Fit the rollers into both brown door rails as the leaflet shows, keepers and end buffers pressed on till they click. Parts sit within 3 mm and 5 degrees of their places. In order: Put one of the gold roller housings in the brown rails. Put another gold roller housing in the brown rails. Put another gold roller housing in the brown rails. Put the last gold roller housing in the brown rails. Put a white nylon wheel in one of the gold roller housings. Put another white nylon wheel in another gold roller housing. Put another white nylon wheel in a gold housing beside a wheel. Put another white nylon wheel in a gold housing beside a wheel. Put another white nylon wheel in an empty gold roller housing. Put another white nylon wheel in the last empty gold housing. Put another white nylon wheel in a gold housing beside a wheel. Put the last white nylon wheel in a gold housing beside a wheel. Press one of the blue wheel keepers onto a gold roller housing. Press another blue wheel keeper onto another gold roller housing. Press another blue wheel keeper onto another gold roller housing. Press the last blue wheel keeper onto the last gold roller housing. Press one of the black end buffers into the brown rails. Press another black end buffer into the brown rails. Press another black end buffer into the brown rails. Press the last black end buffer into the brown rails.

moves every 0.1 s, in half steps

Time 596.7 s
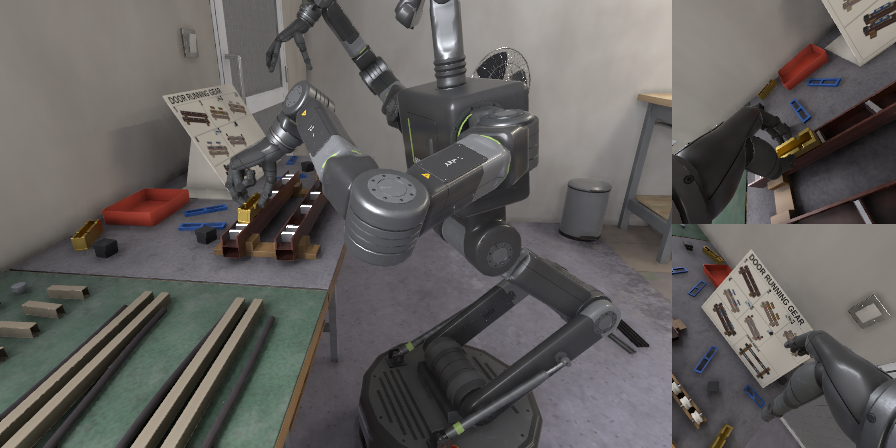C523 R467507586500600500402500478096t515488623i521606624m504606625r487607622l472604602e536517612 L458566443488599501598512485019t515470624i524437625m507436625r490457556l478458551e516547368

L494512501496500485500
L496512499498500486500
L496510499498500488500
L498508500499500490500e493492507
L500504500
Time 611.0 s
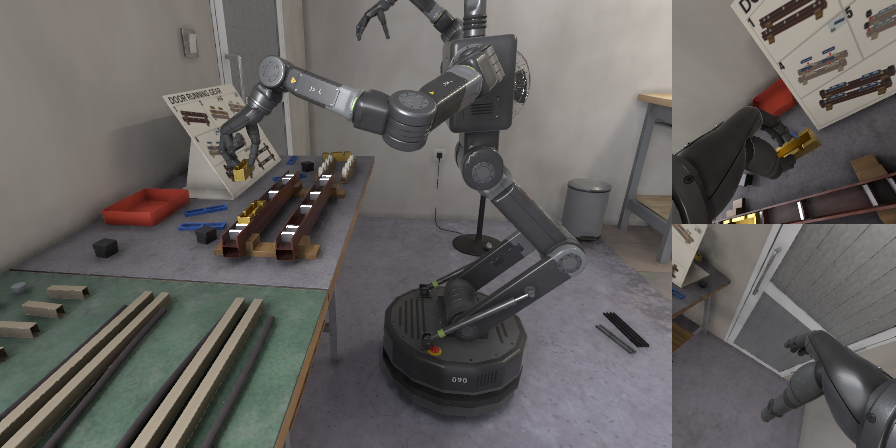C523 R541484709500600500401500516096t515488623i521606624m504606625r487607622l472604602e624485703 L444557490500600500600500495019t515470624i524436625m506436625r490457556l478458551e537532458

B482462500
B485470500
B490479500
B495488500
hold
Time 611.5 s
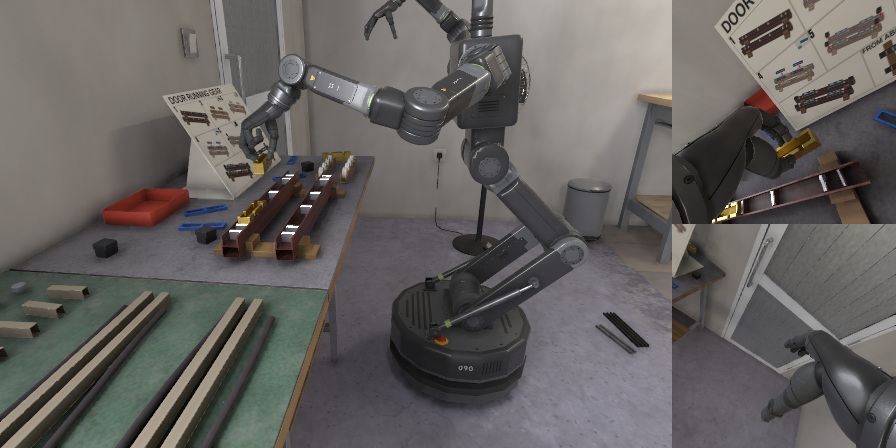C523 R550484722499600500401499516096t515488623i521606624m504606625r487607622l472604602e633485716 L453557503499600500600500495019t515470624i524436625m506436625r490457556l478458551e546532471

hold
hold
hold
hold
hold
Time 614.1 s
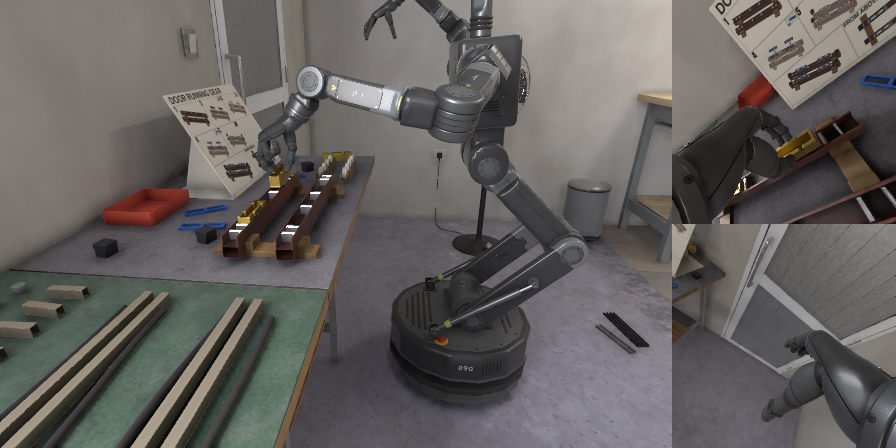C523 R549484721500600500401500516096t515488623i521606624m504606625r487607622l472604602e633485716 L465562492500600500599500483019t515470624i524436625m506436626r490457556l478458551e560529460

hold
hold
hold
L502502500497498504500
L502504502495498509500
L504500501496498516500
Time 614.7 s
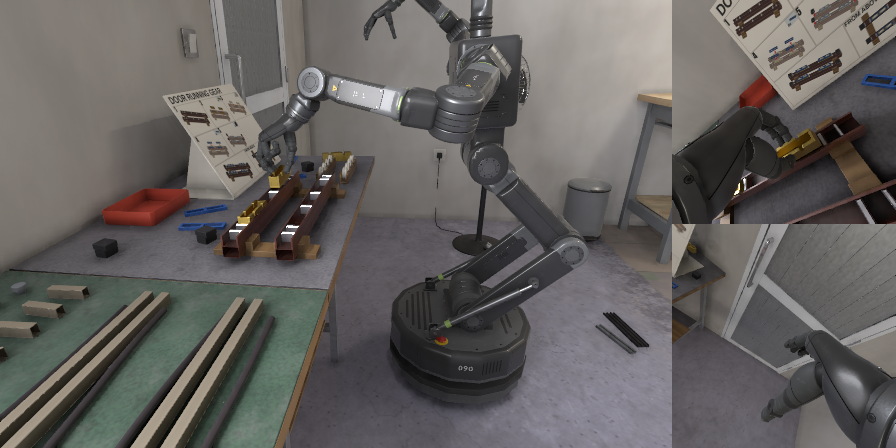C523 R549484721500600500401500516096t515488623i521606624m504606625r487607622l472604602e633485716 L465562493498600499599502484019t515470624i524436625m506436626r490457556l478458551e561529460

L504496501501500522500
L506500497503500521500
L508508499504500517500
L506508499
L504504501501500504500t503480494m499512495
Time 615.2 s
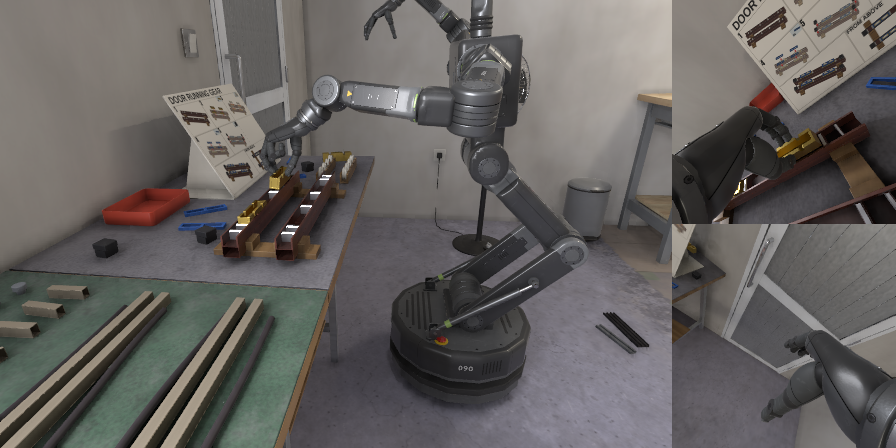C523 R550484721500600500401500516096t515488623i521606624m504606625r487607622l472604602e633485716 L466563493483599500597516484019t515470624i524436625m506436626r490457556l478458551e568526456

L504500501
L506500499
hold
L500504498
L496508499499500494500
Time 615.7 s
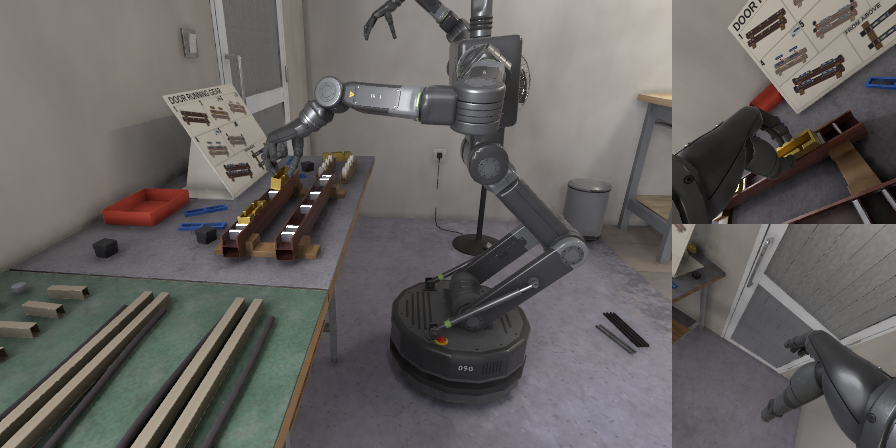C523 R549484721500600500401500516096t515488623i521606624m504606625r487607622l472604602e633485716 L467564493482598500597517484019t515471625i524437625m506437625r490457556l478458551e569525455

L492512501498500486500
L492514501496500483500
L492512501498500486500
L494510501498500488500
L496508501497500490500
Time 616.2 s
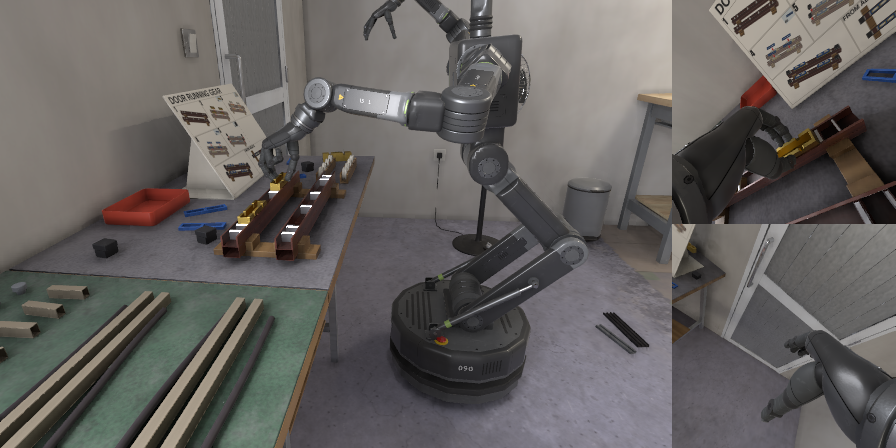C523 R549484721500600500401500516096t515488623i521606624m504606625r487607622l472604602e633485716 L465567493494600498599506484019t515471625i524437625m506437625r490457556l478458551e564529458

L498506502
hold
Lt502479493m500511495
L500500500
hold
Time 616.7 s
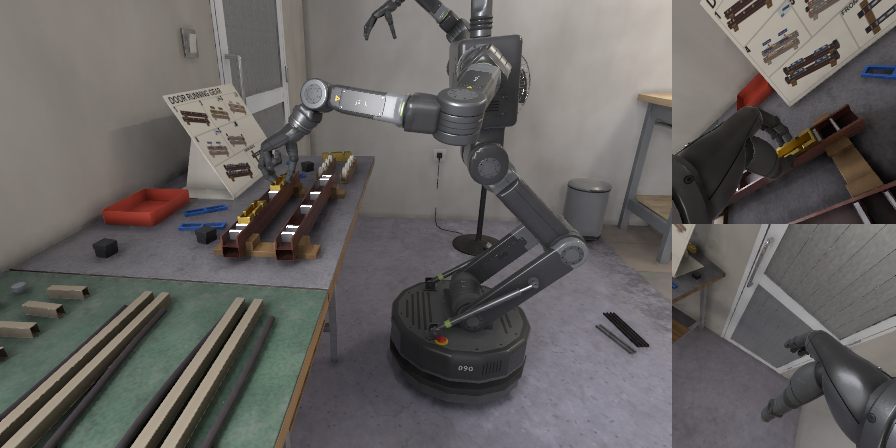C523 R549484721500600500401500516096t515488623i521606624m504606625r487607622l472604602e633485716 L465568493496600497599503484019t515471625i524437625m507437625r490457556l478458551e562530459

hold
L500498500
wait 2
Lt501489497i499505499m499506498
Lt500499500i500501500m500501500
Lt500501500i500499500m500499500
Lt500502500i500498500m500498500
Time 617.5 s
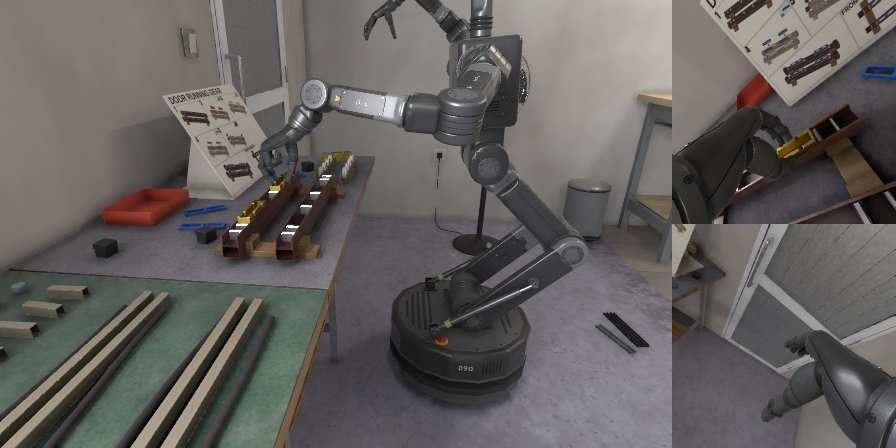C523 R549484721500600500401500516096t515488623i521606624m504606625r487607622l472604602e633485716 L465568493496600497599503484022t515473625i524436626m507436626r490457556l478458551e562530459

Lt500502500i500498500
Lt500502500i500497500m500497500
Lt500504500i500495500m500495500r500502504l500501503
hold
Lr500502507l501502506
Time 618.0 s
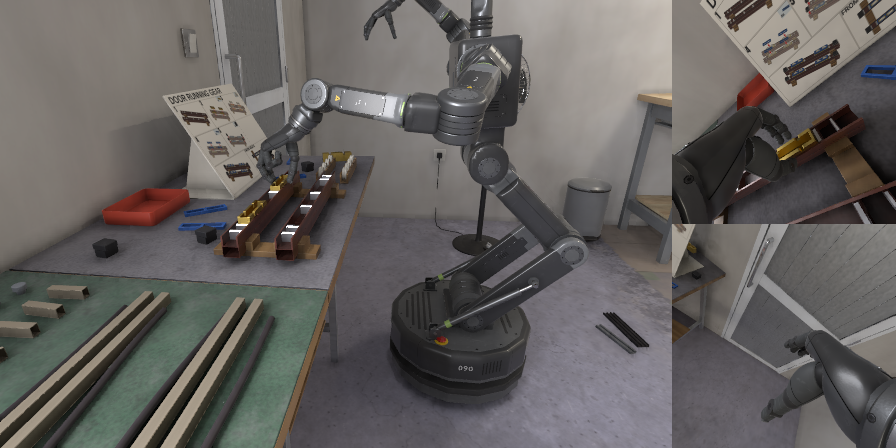C523 R549484721500600500401500516096t515488623i521606624m504606625r487607622l472604602e633485716 L465568493496600497599503484030t515476625i524431626m506431626r490458557l478459552e562530459

Lr500500504l500501504
Lr500500504l500500503
Lr500500502l500500502
L500490500r500500502
L500474502r500500502
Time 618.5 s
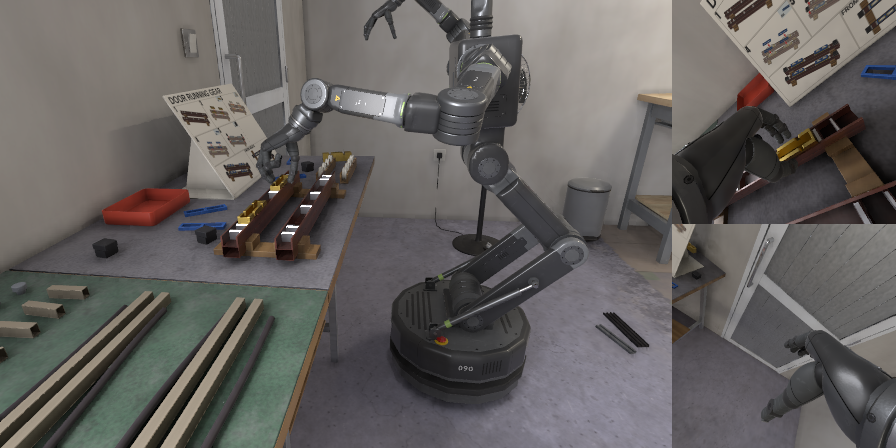C523 R549484721500600500401500516096t515488623i521606624m504606625r487607622l472604602e633485716 L465568493496600497599503484033t515477625i524429626m506429626r490459564l478460558e562530459

L505466521500506500500t500501500i500498500m500498500l501500501
L517470553500518498500r500501501
L527482584500530498500r500501501
L533492601500534498500l500501501
L536500608500536498500
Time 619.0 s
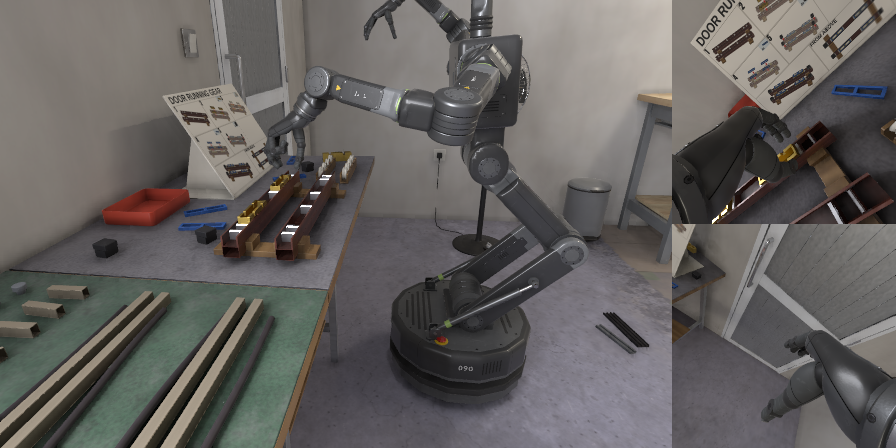C523 R549484721500600500401500516096t515488623i521606624m504606625r487607622l472604602e633485716 L470562507497600498595503468036t515478625i524427626m506428626r490460566l479461559e560531461

L536502608500538498500
L534504606500538498500e473514521
L534504606500538498500
L536504608500536498500
L535502610502538498500
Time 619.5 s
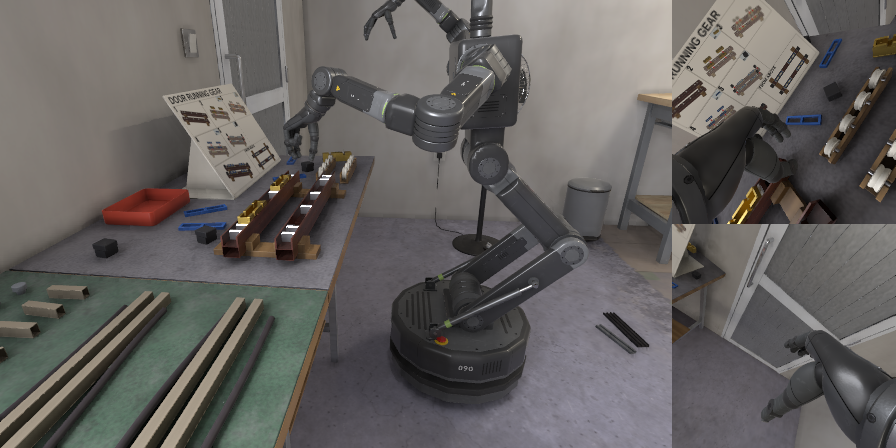C523 R549484721500600500401500516096t515488623i521606624m504606625r487607622l472604602e633485716 L477563531497600498582501442036t515478625i524427626m506428626r490460566l478461560e552535467

L536502608502538498500
L534504606500538498500
L536504608500536498500
L536504608500536498500
L536502606502538500500
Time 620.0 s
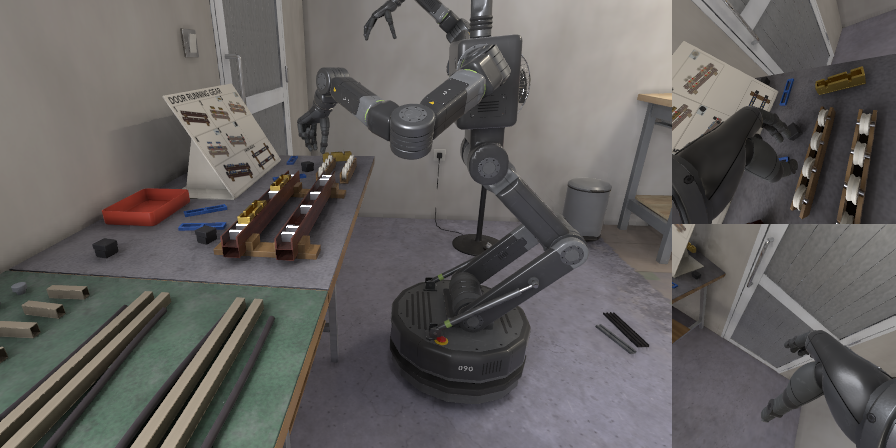C523 R549484722500600500401500516096t515488623i521606624m504606625r487607622l472604602e633485716 L487564560498600499558500418036t515478625i524427626m506428626r490460566l478461560e541541479

L536504606500538500500
L536502606500538498500
L536504606500536498500
L534502606502536498500
L534502604502536498500
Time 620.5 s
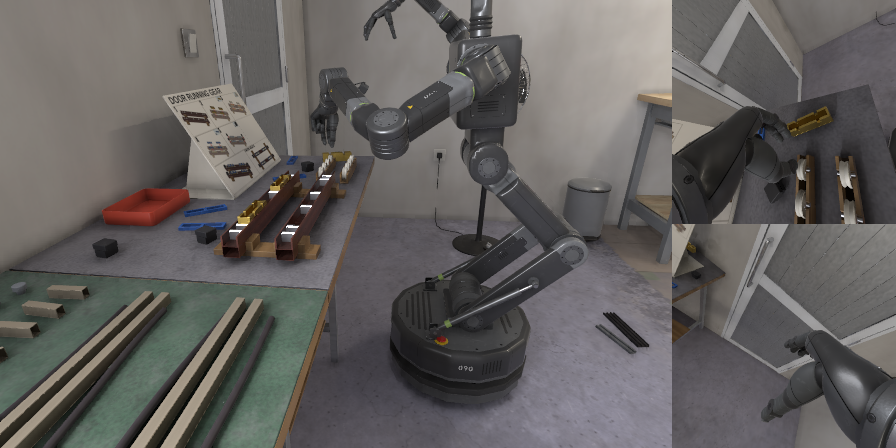C523 R549484722500600500401500516096t515488623i521606624m504606625r487607622l472604602e633485716 L495566587499600500529500404036t515478625i524427626m506428626r490460566l478461560e531545498

L530506587500532500500
L524516564500522500500
L513522536500512500500
L506522513502506500500
L502516500
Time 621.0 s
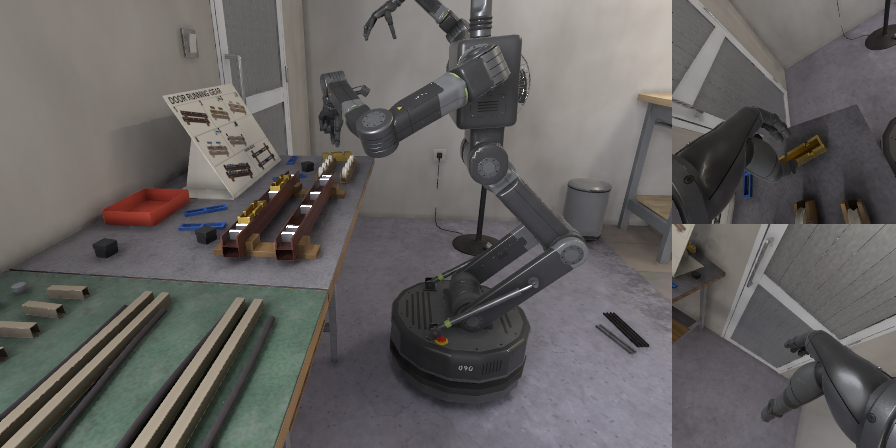C523 R549484722500600500401500516096t515488623i521606624m504606625r487607622l472604602e633485716 L500569601500600499512499401036t515478625i524427626m506428626r490460566l478461560e527547510

hold
hold
hold
hold
hold
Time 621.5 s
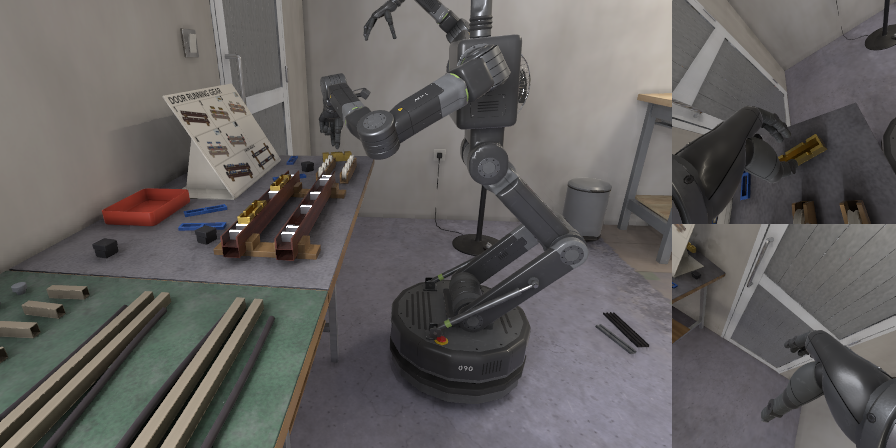C523 R549484722500600500401500516096t515488623i521606624m504606625r487607622l472604602e633485716 L500571601499600500511500401036t515478625i524427626m506428626r490460566l478461560e527548509

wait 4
L501498496
Le498492498
hold
hold
hold
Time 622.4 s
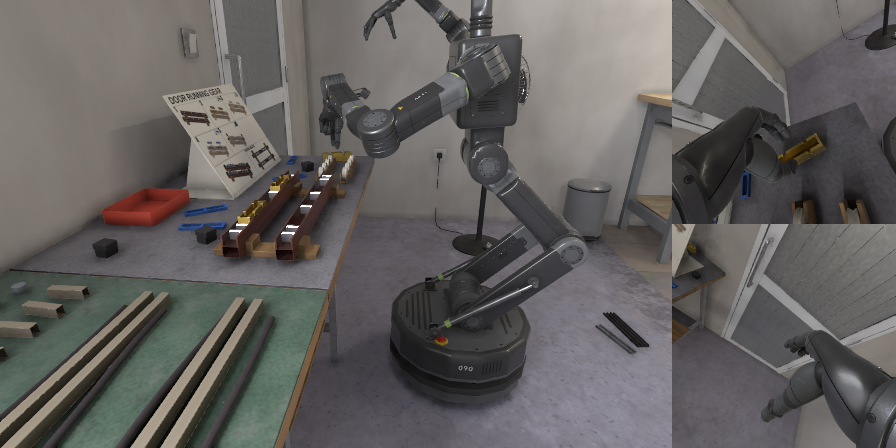C523 R549484722500600500401500516096t515488623i521606624m504606625r487607622l472604602e633485717 L500570601499600500512500401036t515478625i524427626m506428626r490460566l478461560e527547509

L500510498500500498500
L501522496
L501530496
L501528496t500496500i500504500m500504500
L501522496t500494500i500506500m500506500
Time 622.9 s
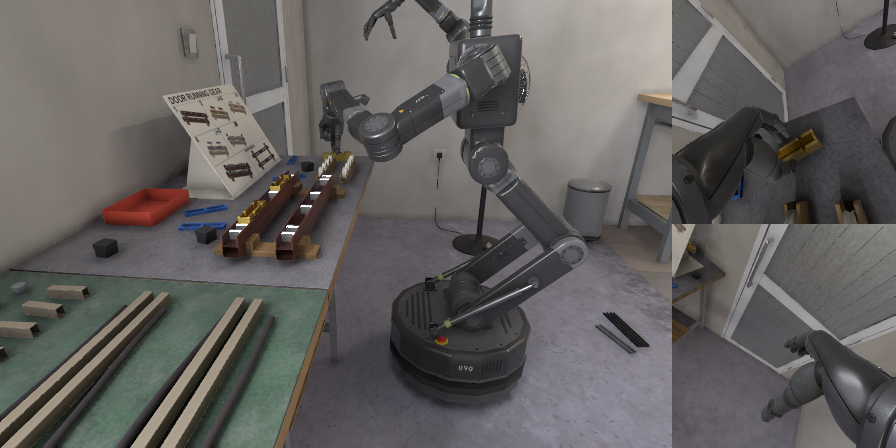C523 R549484722500600500401500516096t515488623i521606624m504606625r487607622l472604602e633485717 L500576601500600500512500401032t515477625i524429626m506429626r490460566l478461560e529549508

L500516498t500494500i500506500m500506500
L500508498t500494500i500506500m500506500
Lt500495500i500506500m500506500
Lt500500499i500506500m500506500
Lt500495498i499503499m500503498
